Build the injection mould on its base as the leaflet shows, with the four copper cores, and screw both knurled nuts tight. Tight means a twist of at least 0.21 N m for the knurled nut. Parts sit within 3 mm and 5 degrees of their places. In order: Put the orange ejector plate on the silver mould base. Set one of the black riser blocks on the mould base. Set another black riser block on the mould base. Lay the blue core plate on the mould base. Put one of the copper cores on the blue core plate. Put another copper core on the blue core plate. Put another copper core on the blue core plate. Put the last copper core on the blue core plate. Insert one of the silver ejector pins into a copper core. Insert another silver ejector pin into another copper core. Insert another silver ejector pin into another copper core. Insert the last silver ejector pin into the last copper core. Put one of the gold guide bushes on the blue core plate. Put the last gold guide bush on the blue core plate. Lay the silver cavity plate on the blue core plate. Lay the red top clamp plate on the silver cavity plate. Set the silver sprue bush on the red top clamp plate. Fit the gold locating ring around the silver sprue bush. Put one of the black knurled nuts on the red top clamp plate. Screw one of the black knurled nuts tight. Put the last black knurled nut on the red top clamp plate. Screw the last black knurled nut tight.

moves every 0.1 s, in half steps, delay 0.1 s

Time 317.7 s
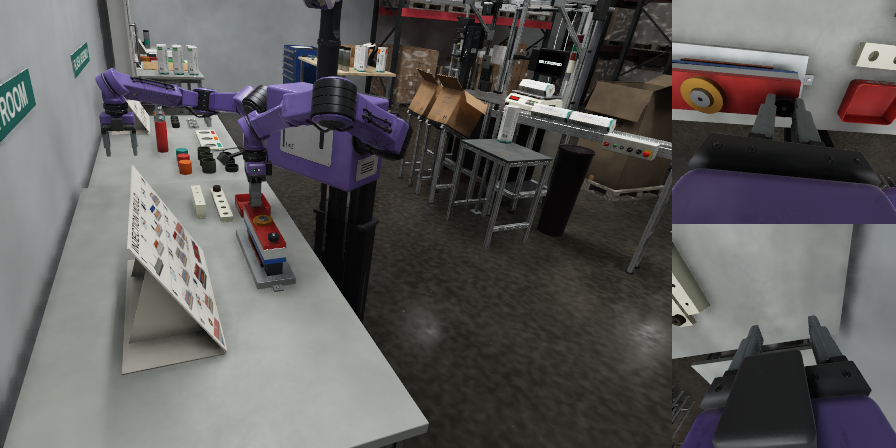C526 R337614589500600500407500463066e388579653 L452626540501600500480500598025e502540481

L498504501502636499500e496566477
L498504501502636499500
L498504501502634499500e498568481
L500504503503618500500
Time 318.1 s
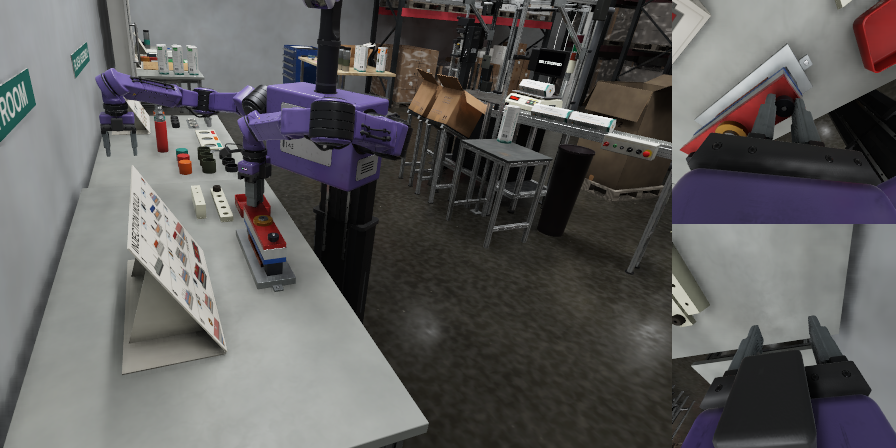C526 R337614589500600500407500463066e388579653 L452626540501600500556500583025e502552476

L500504503503598500500
L500504503502566499500
hold
hold
